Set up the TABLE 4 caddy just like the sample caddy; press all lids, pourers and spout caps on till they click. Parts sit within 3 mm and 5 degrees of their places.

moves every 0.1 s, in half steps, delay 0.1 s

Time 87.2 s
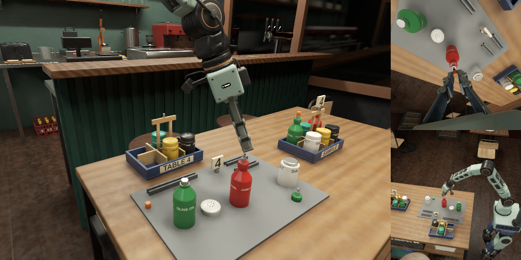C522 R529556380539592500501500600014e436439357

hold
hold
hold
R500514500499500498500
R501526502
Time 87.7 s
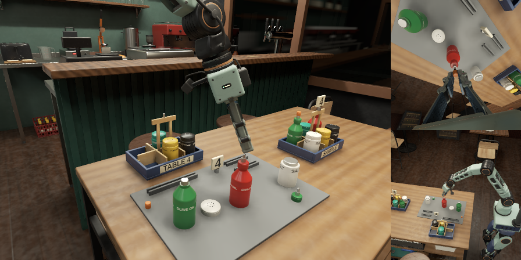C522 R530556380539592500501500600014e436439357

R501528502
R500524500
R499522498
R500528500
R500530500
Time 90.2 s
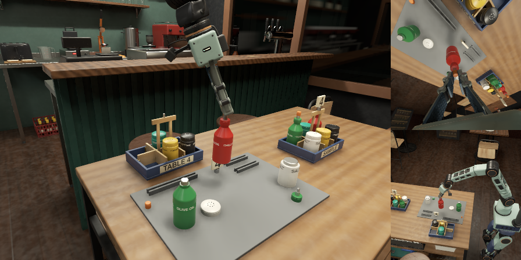C522 R518539402540592503491500600014e425434357

R461456587502490499500
R459458587502490499500
R455456587500488500500
R453456585500488500500
R450458584502488499500
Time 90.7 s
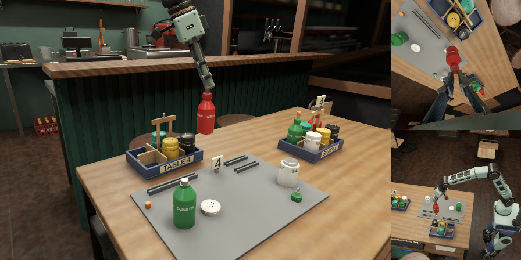C522 R507528426540592508481500598014e420435362

R445458582502488499500
R441460575500488500500
R441470564500490500500
R453500547502492499500
R461530536502494499500
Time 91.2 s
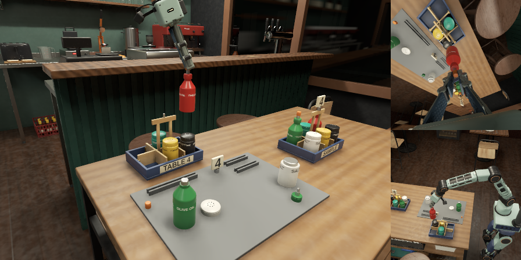C522 R493519444539591511472500596014e415436367

R472560524500496500500
R477576518500496500500
R479588513
R480588511502498499500
R484572508
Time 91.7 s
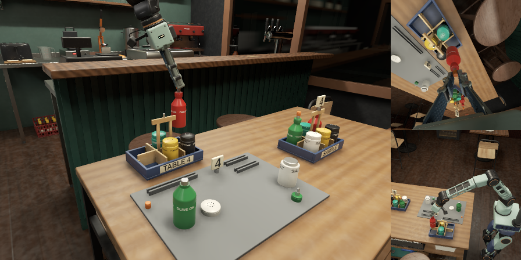C522 R484538452539591513468500595014e414440373

R489546506500498500500
R494522502500498500500
hold
hold
hold
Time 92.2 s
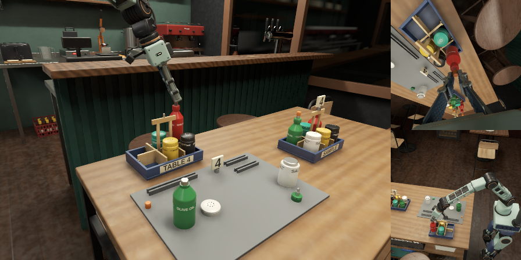C522 R483547453539591514466500594014e413443377

hold
R500516500
R500536500
R499550498
R500546500
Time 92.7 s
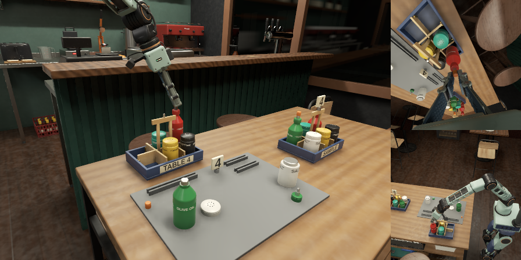C522 R483552453539591514466500594014e414445379

R497538499
R498524501
R499512498
R499504498500500500514
hold
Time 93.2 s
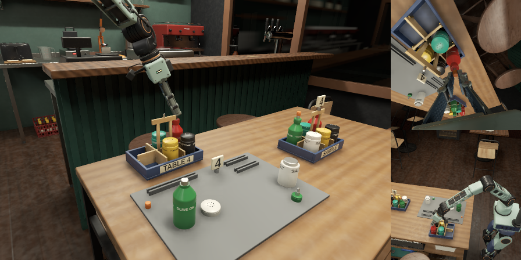C522 R482560453539591514466500594014e414448382

hold
hold
R500498500
hold
hold
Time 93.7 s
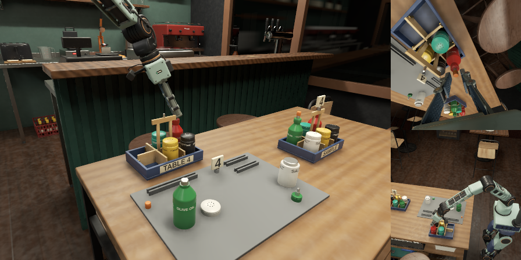C522 R482560453539591514466500594028e414448382

hold
R500480500
R501458497501500502536
R507440483
R513438464501502502500
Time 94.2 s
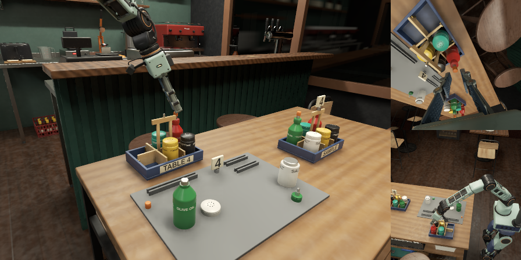C522 R483554452538591514466499594033e414446380

R521454436499504503500
R528472415497506503500
R534492405497506503500
R534506405497506505500
R534524405497506505500
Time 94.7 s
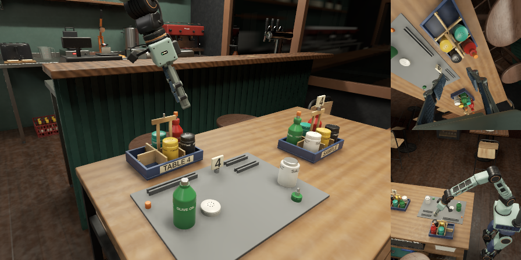C522 R490545432537592512470499595064e415436367

R532538407499506503500
R529548410499506503500
R528548415497506505500
R530548414497506505500
R530550414499506503500
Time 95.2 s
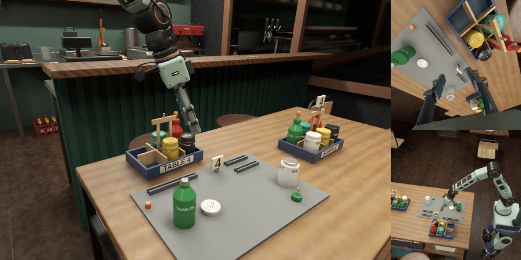C522 R498557407533594509475499597064e421434359

R532550411499506503500
R529550410499506503500
R528552413499506503500
R527556417499506504500
R525566429499504504500
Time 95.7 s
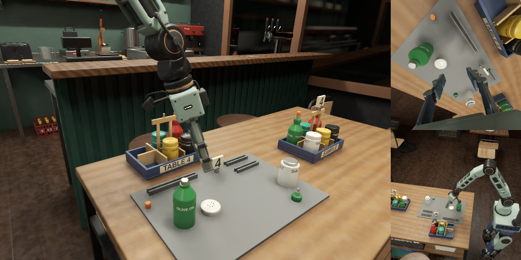C522 R506571383531595507481500598064e433436355

R520574441499504503500
R513564462
R506546481
R504524492
R501508497
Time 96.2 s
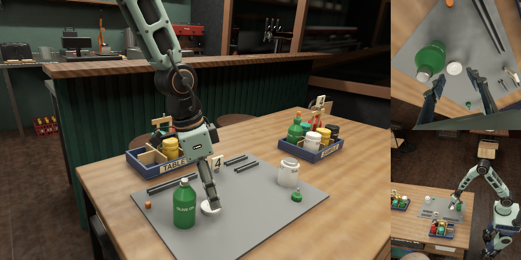C522 R510587372530595505483500599064e447444353

hold
hold
R500510500
R500522500
R500528500
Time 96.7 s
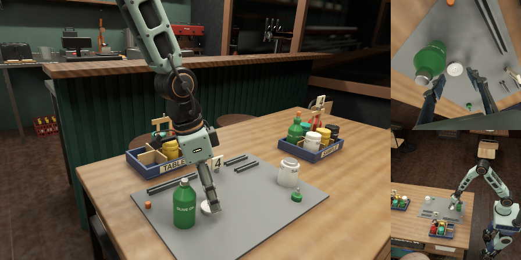C522 R510589372530595505483500599064e448445354

R500526500
R500514500
hold
hold
R500500500498500501472
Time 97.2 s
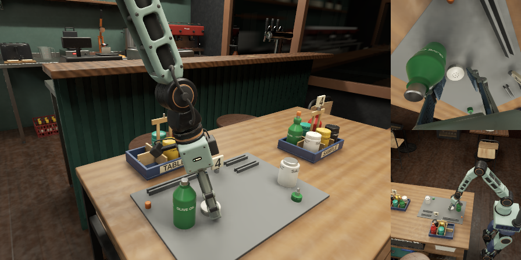C522 R510593372530595505483500599064e451448356

hold
hold
hold
hold
hold
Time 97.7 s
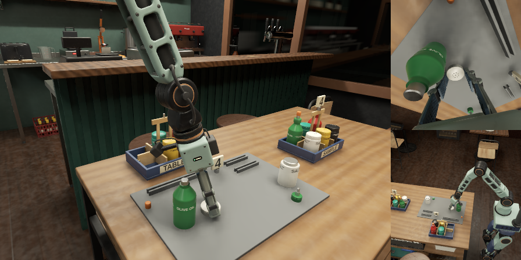C522 R511593372530595505483501599048e451448356

hold
hold
R508484504501500504500
R518468511500498506500
R542458524496492514500
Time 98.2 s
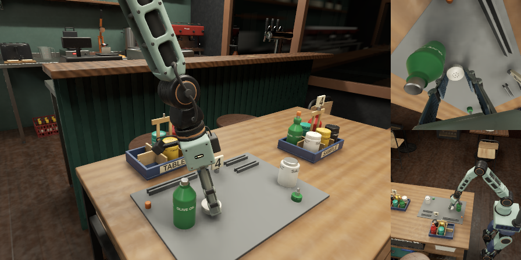C522 R512591372528596505483500599048e451448355

R564454535496488520500
R579456541496486520500
R581462541497486516500
R582464544497486511500
R582464544500486506500
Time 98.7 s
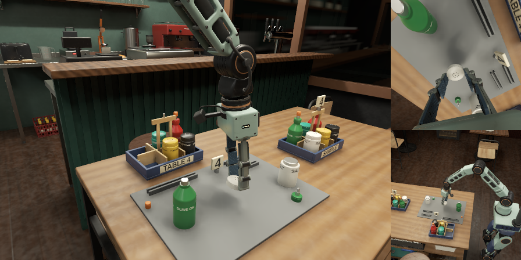C522 R530579382512599503472501596048e459453350

R582464544502486499500
R584464544503486495500
R585466546503486491500
R584472544506486485500
R584486544508486480500
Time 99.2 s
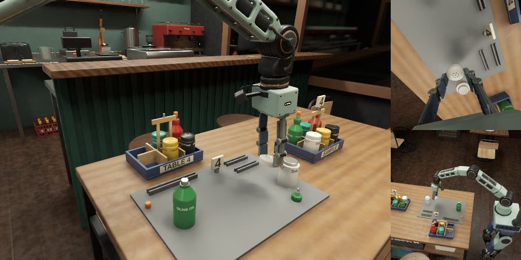C522 R552570394513599505459500591048e469468353

R581502541510488480500
R563514532509490482500
R541516522508494485500
R521508512
R506502504503498497500
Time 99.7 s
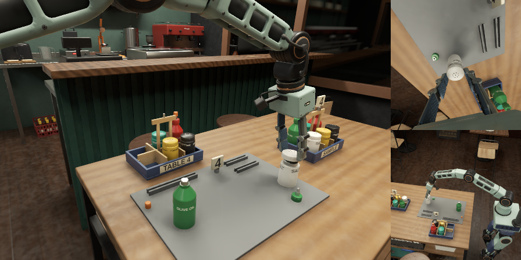C522 R569571402525596513451501587048e475480355

hold
hold
R501510502
R503522501
R503526501
